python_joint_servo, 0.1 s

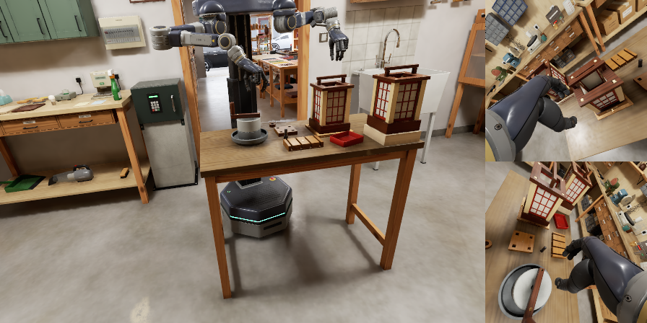R joints 67 85 -102 119 77 -46 4, 405 -144 1062, 0 0 -100, 64 77 0, 50, tips 15 14 124, 24 79 125, 6 80 126, -10 40 66, -21 40 59. L joints 104 95 -88 125 88 -49 10, 380 325 1146, 5 -1 -100, -97 23 -6, 51, tips 14 -14 124, 23 -79 125, 7 -80 125, -10 -40 66, -22 -39 60. Torso joints 710. Base. Camera 1555 -679 1303, -84 32 -43, 39 92 -8
right.servo_j([1.161, 1.476, -1.776, 2.073, 1.341, -0.796, 0.075])
right.gripper.move(0.050)
right.move_thumb(0.015, 0.014, 0.124)
right.move_index(0.024, 0.079, 0.125)
right.move_middle(0.006, 0.080, 0.126)
right.move_ring(-0.010, 0.040, 0.066)
right.move_little(-0.021, 0.040, 0.059)
left.servo_j([1.815, 1.657, -1.536, 2.186, 1.541, -0.855, 0.179])
left.gripper.move(0.051)
left.move_thumb(0.014, -0.014, 0.124)
left.move_index(0.023, -0.079, 0.125)
left.move_middle(0.007, -0.080, 0.125)
left.move_ring(-0.010, -0.040, 0.066)
left.move_little(-0.022, -0.039, 0.060)
torso.move(0.710)
base.move(0.000, 0.000, 0.000)

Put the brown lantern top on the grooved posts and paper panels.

finish()
